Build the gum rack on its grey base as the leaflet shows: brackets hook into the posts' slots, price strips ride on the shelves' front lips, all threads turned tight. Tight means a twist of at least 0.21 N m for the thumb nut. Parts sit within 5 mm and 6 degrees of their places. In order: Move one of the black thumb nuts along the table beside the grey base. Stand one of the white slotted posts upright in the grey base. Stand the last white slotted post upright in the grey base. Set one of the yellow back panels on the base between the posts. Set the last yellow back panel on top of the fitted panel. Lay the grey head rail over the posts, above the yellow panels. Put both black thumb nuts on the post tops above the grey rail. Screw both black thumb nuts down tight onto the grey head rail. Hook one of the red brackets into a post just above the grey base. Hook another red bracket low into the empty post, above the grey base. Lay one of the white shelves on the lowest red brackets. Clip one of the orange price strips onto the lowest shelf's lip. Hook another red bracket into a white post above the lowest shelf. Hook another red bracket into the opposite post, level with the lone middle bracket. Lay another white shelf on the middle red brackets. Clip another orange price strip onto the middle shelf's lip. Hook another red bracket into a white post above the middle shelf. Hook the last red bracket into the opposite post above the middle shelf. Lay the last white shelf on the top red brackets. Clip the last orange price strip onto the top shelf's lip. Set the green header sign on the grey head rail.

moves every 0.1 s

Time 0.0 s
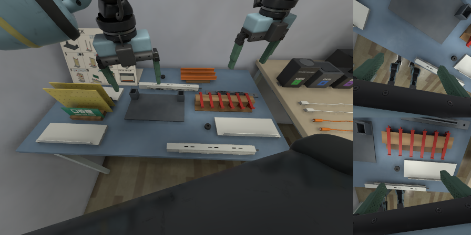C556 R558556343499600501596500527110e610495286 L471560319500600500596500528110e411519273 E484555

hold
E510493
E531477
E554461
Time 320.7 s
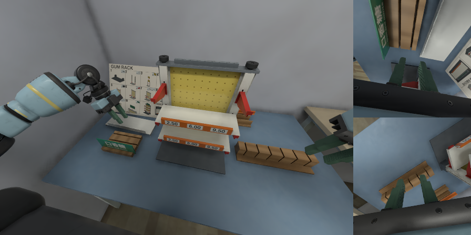C545 R587569286487597518415480548032e639540219 L436600349537592488529501596028e380560288 E512543

L480528529500497497500
L481528526500497497500
L485525519
L490521511500499499500
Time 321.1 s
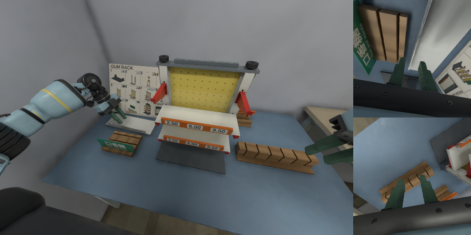C545 R587569286487598518415480548032e639540219 L429612358541591488526500596028e384564290 E512543

L495512505
L499504501
hold
L500500500
L500501500
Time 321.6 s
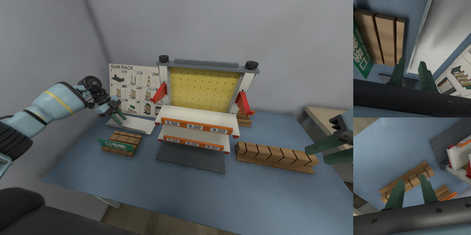C545 R587569286487597518415480548032e639540219 L428614359541590489526500597028e385565291 E512543

L500508501
L501515501
L501522501
L500525500
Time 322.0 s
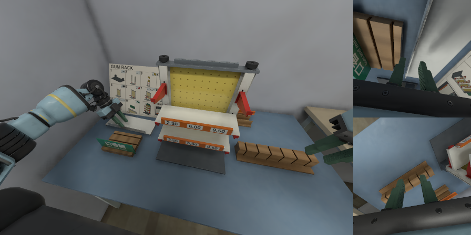C545 R587569286487597518415480548032e639540219 L429620359541590489526500597028e386567291 E512543

L500521500
L500514500
L500507500
hold
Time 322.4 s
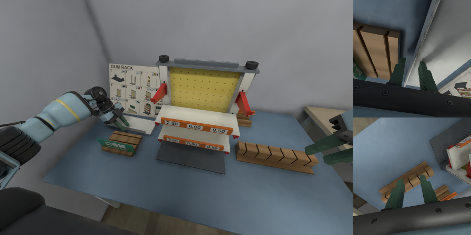C545 R587569286487597518415480548032e639540219 L428626359541590489526500597028e387570291 E512543

hold
L500500500500500501472
hold
L500500500500500500500
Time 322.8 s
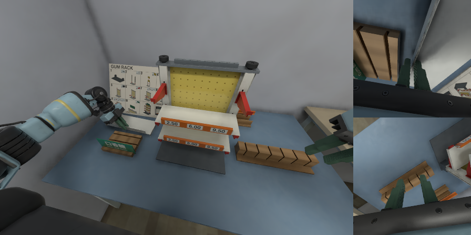C545 R587569286487597518415480548032e639540219 L428626359540591489526500597003e387570291 E512543

hold
L500498500
L500488500
L500475500
